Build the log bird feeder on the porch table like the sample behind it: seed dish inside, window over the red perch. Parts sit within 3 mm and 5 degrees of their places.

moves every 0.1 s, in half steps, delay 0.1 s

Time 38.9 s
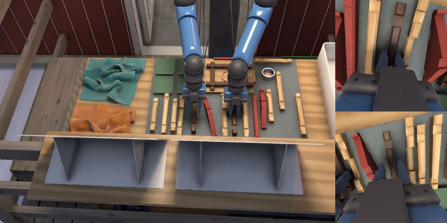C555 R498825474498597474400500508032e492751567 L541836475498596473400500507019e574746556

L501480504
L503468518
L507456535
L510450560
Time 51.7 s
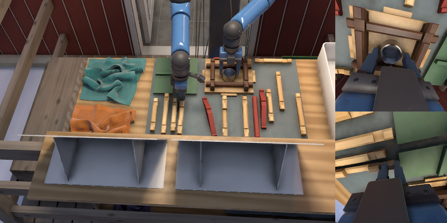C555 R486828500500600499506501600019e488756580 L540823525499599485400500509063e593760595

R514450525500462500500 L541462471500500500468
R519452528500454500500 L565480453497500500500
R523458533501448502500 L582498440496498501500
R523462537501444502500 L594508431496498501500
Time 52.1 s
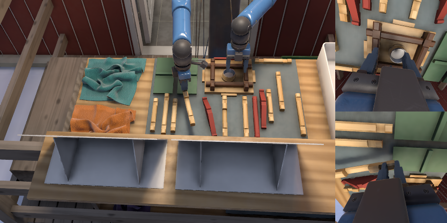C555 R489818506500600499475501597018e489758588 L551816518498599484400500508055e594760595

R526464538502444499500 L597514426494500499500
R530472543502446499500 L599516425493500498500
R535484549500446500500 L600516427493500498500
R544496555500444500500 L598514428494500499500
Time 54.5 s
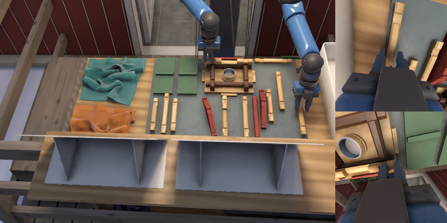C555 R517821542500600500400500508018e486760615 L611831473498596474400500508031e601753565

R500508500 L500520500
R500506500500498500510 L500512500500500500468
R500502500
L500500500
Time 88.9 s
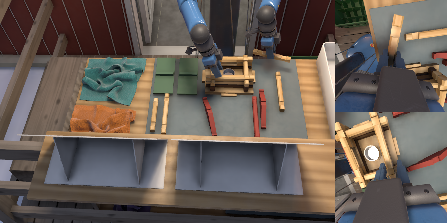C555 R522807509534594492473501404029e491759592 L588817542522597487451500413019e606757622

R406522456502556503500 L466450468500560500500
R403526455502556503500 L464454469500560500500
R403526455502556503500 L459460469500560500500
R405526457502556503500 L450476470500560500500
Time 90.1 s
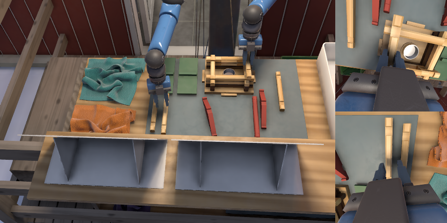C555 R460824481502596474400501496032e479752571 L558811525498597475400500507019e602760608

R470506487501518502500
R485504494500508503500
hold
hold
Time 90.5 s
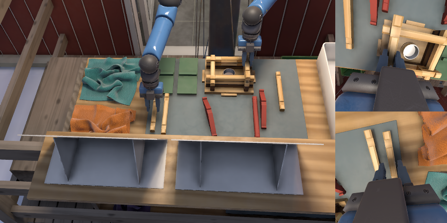C555 R454825478498597474400500508032e477750568 L558812525498597475400500508019e602760608

R501498502500500500500
hold
R500500500
R500506500 L500502497
R500514500 L500506497
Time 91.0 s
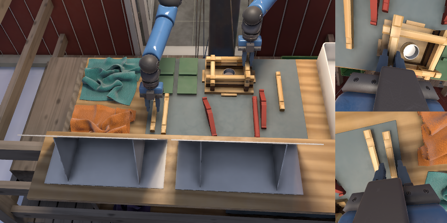C555 R454825478498597474400500508032e477750568 L558812525498597475400500508019e601760608

R500526500 L500510497
R500532500 L500512500
R500532500 L500512500
R500530500 L500512500
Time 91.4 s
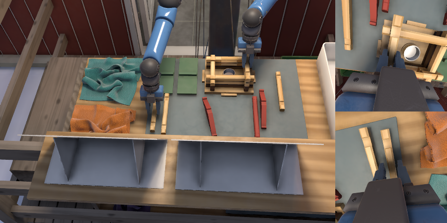C555 R454832478498597474400500508032e477749566 L558814524498597475400500508019e601760607

R501522502 L500508500
R501512502500500500468 L500504500500500500510
R500504500
L500500500
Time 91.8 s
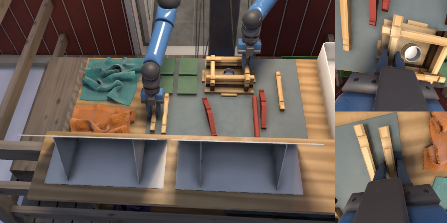C555 R454836478498597474400500508032e476748564 L558816524498597475400500508019e601760607

R500500500
hold
hold
R500498500 L500498500
R500490500 L500490500
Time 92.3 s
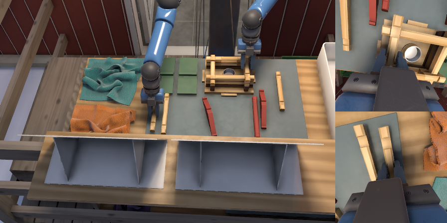C555 R454835478498597474400500508019e476748564 L558816524498597475400500508029e601760607

R501480502 L501478502
R506468505 L503464500
R514456509 L508454497
R531450521 L522460489
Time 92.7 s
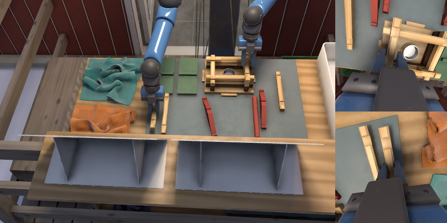C555 R455829479498597474400500508019e478751569 L559808524498597475400500508029e601760607

R551452537 L538480481499500498503
R571460551 L561512471
R584468562 L581538461
R592472566 L591552454
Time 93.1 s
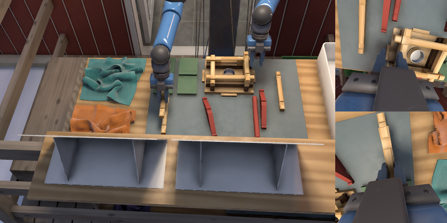C555 R470819490497596474400499508019e485757584 L572810517498597474400500508032e599760608

R594472567 L592558453
R595474569 L584556459
R595474569 L572548463
R594474567 L553534475
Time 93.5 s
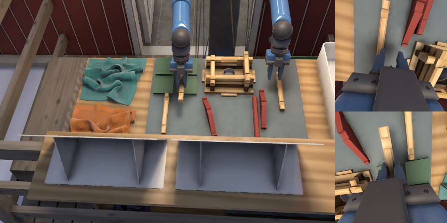C555 R491813505497596474400499508019e489760600 L591822508498597475400500508032e597760603

R594474567 L532520486
R594474567 L515510494
R592476566
R579488558
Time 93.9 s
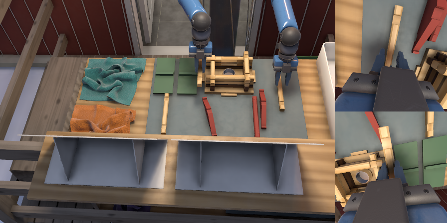C555 R511807520497596474400499508019e488760610 L595825506498597474400500508032e597760601

R562500546
R542512529
R525522516
R510522507
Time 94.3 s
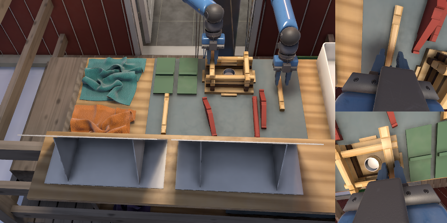C555 R521809527497597474400499508019e486760613 L595825506498597474400500508032e597760601

R504516502
R500508500
R500502500
hold
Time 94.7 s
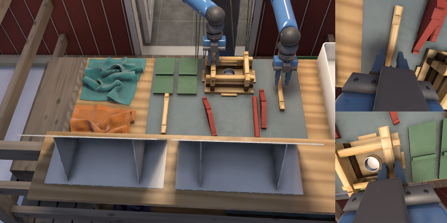C555 R521811527498597474400500508019e486760613 L595825506499597474400500508032e597760601

hold
R500502500 L500506500
R498506501 L500514500
R500510503 L499524498498500501500
R500514503 L499532498
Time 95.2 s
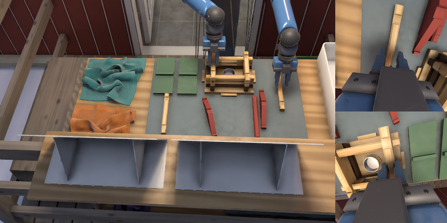C555 R521813527498597474400500508019e486760614 L595828506498596474400500508032e597760600

R498514501 L500534500
R498514501 L500530500
R500510500 L500522500
R500504500500500500510 L500512500500500500468
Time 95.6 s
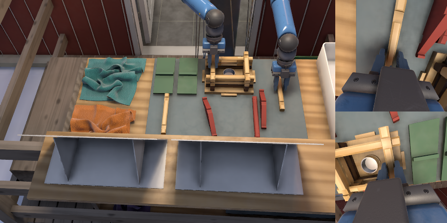C555 R521816528498597474400500508019e486760614 L595835506498596474400500508032e597760599

R500502500 L501506502
hold
hold
hold
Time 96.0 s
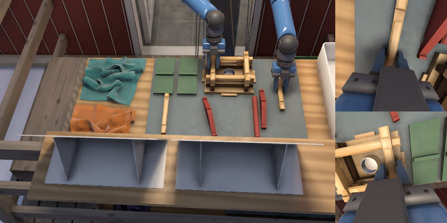C555 R521816528498597474400500508029e486760614 L595836506498596474400500508032e597760599

hold
hold
hold
R500498500 L500498500
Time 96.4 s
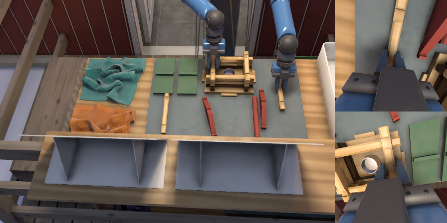C555 R521816528498597474400500508029e486760614 L595836506498596474400500508019e597760599

R500488500 L498492501
R500478500 L497480500
R499462498 L492464499500508500500
R495452496 L484450499500516500500
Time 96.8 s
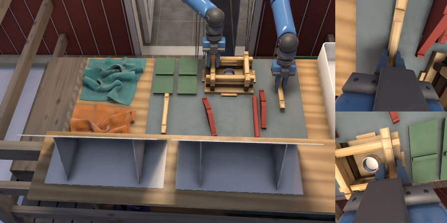C555 R521811527498597474400500508029e486760614 L594831506497596474401500510019e597760600

R481456485 L472434499500526500500
R461472469500500500503 L459422499500536500500
R441496452 L449416499501546502500
R424520437 L443414498501554502500
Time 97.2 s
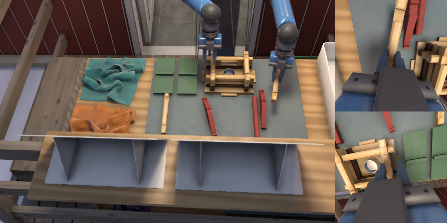C555 R513805521498597474400500508029e488760611 L586815506490596475407500536019e597760600

R414532427 L439416496500556500500
R410538425 L438420497500556500500
R410540425 L436436501500556500500
R410540425 L435456507501556502500
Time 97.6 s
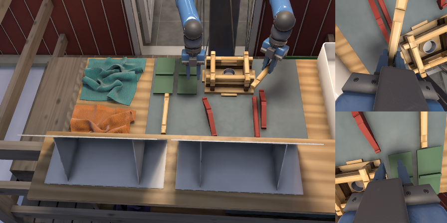C555 R493813504498597475400500508032e490760599 L572798506481596481430501572019e596760593

R410538425 L433482511501554502500
R409538426 L431504512500554500500
R418536432 L428520514500556500500
R431530442 L429528516500556500500
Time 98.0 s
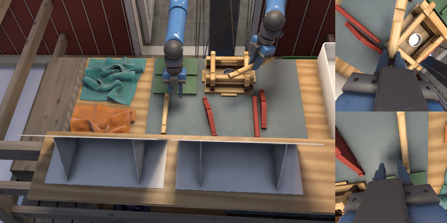C555 R474822488498597475400500508032e486756582 L557798508476597491467500594019e593759588

R451520459 L435532517500550500500
R469512476 L439534516500546503500
R487506490 L452530513500536503500
L470526510500524500500
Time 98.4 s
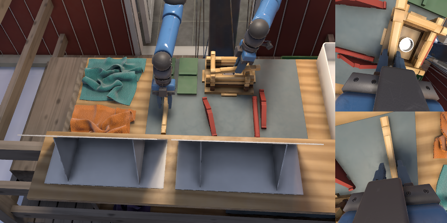C555 R466825482498597474400500508032e482753574 L543805511474596500501500600019e590759584

R501498502 L484520505500514500500
L494512502
L498506501
L500502500500500500500
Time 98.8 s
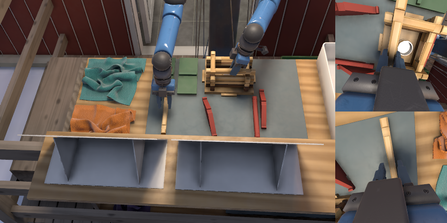C555 R466825482498597474400500508032e483753574 L541808512474596502507500600019e589758584

hold
hold
R500506500 L501502502
R500514500 L501506502
R500524500 L501510502498500501500
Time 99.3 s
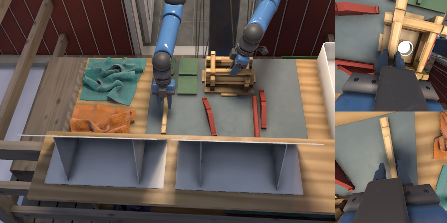C555 R466826482498597474400500508032e482753573 L541809512474596502507500600019e589758584

R501530502 L500512500
R500530500 L500514500
R500528500 L500512500
R498522501 L500508500
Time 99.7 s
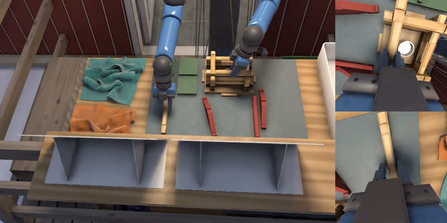C555 R466833482498597474400500508032e482752571 L541812512473596501507501600019e590759584

R500514503502500499468 L500506500500500500510
R500504500
hold
hold
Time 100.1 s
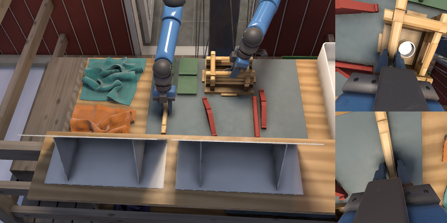C555 R466836482498597475400500508032e482752570 L541813512473596501507501600020e590759584

hold
hold
L500498500
R500490500 L500492500
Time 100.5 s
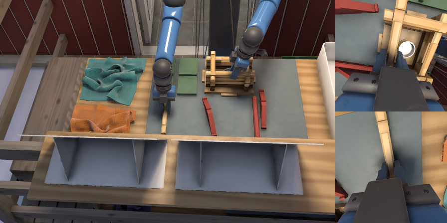C555 R466836482498597475400500508019e482752570 L541813512473596501507501600029e590759584

R501478502 L501482502
R506464505498496501500 L504472499500492500500
R515450514500490500500 L509464496500482500500
R533442527500480500500 L518462494500472500500
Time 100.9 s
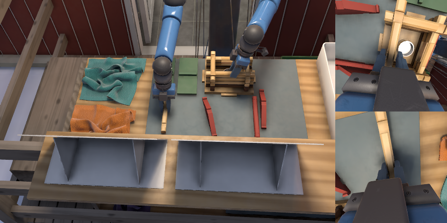C555 R467830483499597474400500505019e483754575 L542808512473596500503501600029e590759585

R551442541500468500500 L524464489500462500500
R571446557500458500500 L529468488500452500500
R584450567500450500500 L532474486500446500500
R588454574502446499500 L534480482501444502500
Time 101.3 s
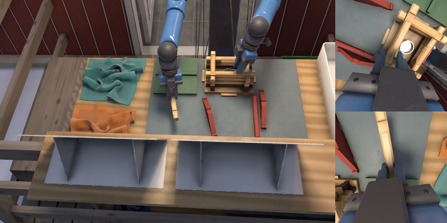C555 R480817493505597475402500479019e487758589 L547801509475596492471501596029e592759587

R591454574502444499500 L536488478500442500500
R591454574500444497500 L539504468502442499500
R591456574500444497500 L540518460502444499500
R591458574500442500500 L541534449500444500500
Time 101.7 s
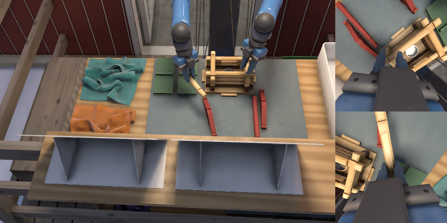C555 R500806509515596479419500441019e489760602 L556800503480596482433500574029e593759587

R591460574500442500500 L544546442500444500500
R591474574502444499500 L546550438500444500500
R590492572502442499500 L544550439500444500500
R588512569502442499500 L540544447499450498500
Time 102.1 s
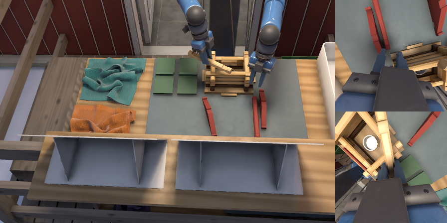C555 R519799526522597487452499412019e489760610 L566810490489597476408499538029e592758580

R583528563502446499500 L532536456499460498500
R566534550500456497500 L523526470500472500500
R549534538500468497500 L514516482500482500500
R530526523500482500500 L507506490
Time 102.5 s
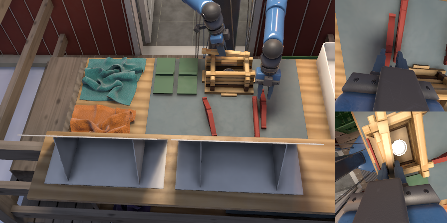C555 R535805538526597496487500401019e487760612 L572818482496597475401499511029e591756574

R513516510500492500500 L502500499499498498500
R502508503 L500500503
hold
R500500500 L500500500
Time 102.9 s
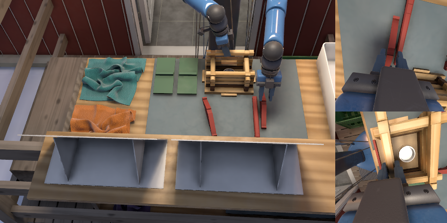C555 R538808540526597498492500400019e487760612 L573818481498597474400500509029e591756574

hold
hold
R500502500 L500506500
R500506500 L500514500
R500510500 L497524500
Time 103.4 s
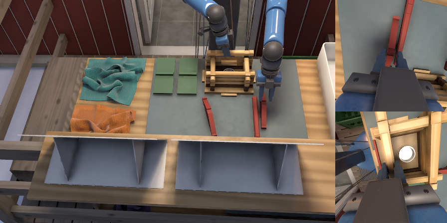C555 R538809540526597498492500400019e487760612 L573819481498597474400500509029e591756574

R503514500 L497532500
R503516500501500502500 L500532500
R500512500 L500530500
R500508500 L500522500
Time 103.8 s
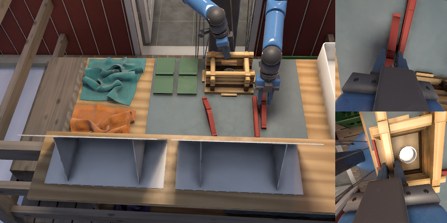C555 R538812540525597498492500400019e487760612 L572826481498597474400500509029e591756573

R500506500500500500510 L500512500500500500471
hold
hold
hold
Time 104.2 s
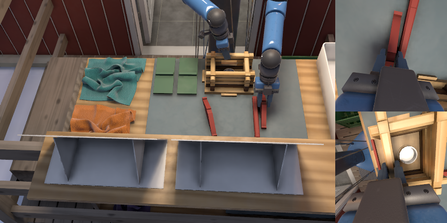C555 R538813540525597498492500400019e487760612 L572829481498597474400500509029e591756572

hold
hold
hold
hold
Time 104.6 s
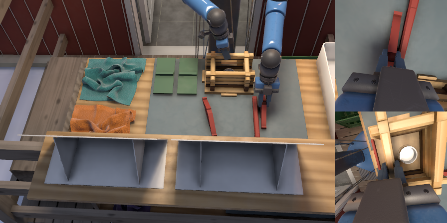C555 R538813540525597498492500400020e487760612 L572829481498597474400500509020e591756572

hold
hold
R500498500
R500490500 L501490502
R500480500 L501478504
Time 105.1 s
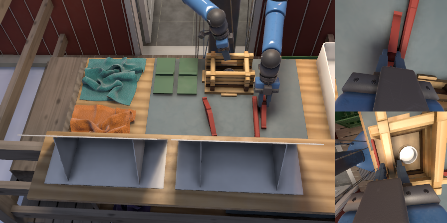C555 R538813540525597498492500400029e487760612 L572828481498597474400500509019e591756573

R495466494500504500500 L497458512
R491454484500510500500 L497438525
R481450462500522500500 L494420542
R470456440500534500503 L491410557
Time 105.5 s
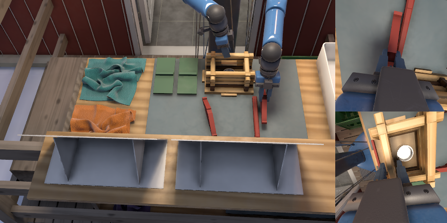C555 R537805537525597497486500401029e488760609 L572817485498596474400500509019e592758580

R458470419500546500500 L491404567
R452486403498554501500 L490408573
R454504397498558501500 L484424578
R461520396500560500500 L474446582
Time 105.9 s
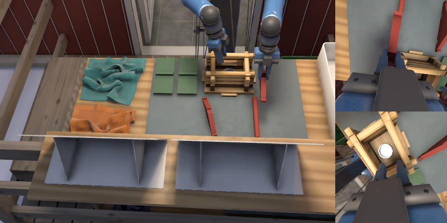C555 R528799518522597488451500413032e492760598 L569797500498596473400500509019e594760591

R467534397500560500500 L467478585501498502500
R470544397498560501500 L461506585
R471550399498560501500 L463524573
R472550401498558501500 L471532555
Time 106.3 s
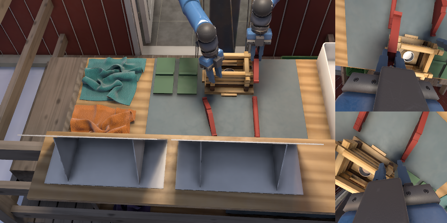C555 R520808495515597479418501443032e495757583 L562793518498596474400500508019e599760603

R475544411498554501500 L483528530
R480538425498546501500 L492520513
R486528445498532501500
R490516467498520501500
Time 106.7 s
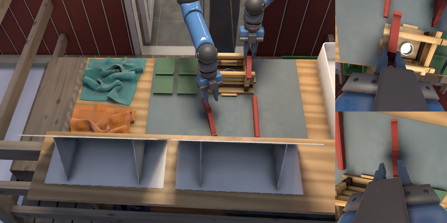C555 R515817476506597476402500478032e497751568 L559799524497597474400500508019e601760606

R496508488
R500502497499502498500
R501498502
hold
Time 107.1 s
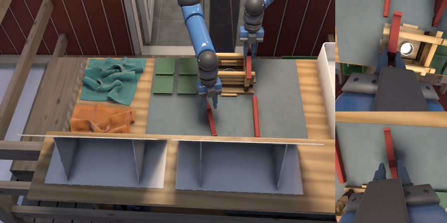C555 R514818473504597475401500484032e497750566 L559799524497597474400499508019e601760606

hold
R500508500 L499504498
R500516500 L499506498502498499500
R498524501500502503500 L500510500
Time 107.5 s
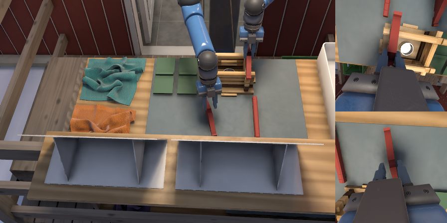C555 R514820474504597475401500484032e497750566 L558799524497597474400500508019e600760606

R498530501 L500512500
R498532501 L500512500
R500530500 L500512500
R500522500 L500510500
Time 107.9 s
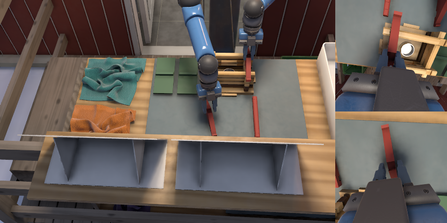C555 R514826474503597475401499485032e498749564 L558802524498597475400500507019e601760606

R501514502500500500468 L500506500500500500510
hold
R500500500
hold
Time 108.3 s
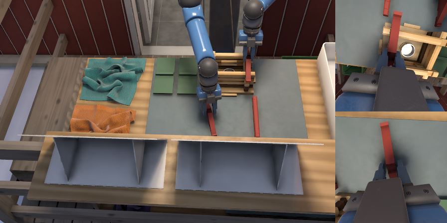C555 R514829474503597475401499485024e498748564 L558803524498597474400500507026e601760606

hold
hold
R498498501 L500498500
R498492501 L500490500
R498480501 L499478498
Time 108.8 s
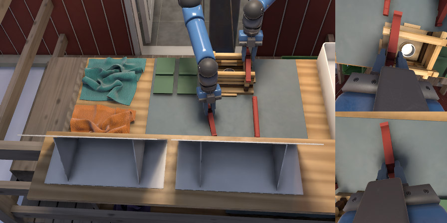C555 R514829474503597475401499485020e498749564 L558803524498597475400500507029e601760606

R494464509 L497458490
R489450521500502500500 L494444479
R479436536 L493444460
R469426549500504500500 L494456442500500500503
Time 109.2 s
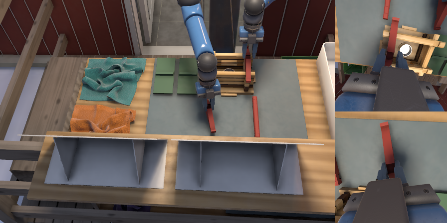C555 R512820477503597474401499486020e496753572 L558793520498597475400500508029e597760600

R465422559500504500500 L496488425
R466424568500506500500 L503522415
R478434574500508500500 L510548410
R495444579503508500500 L511566406
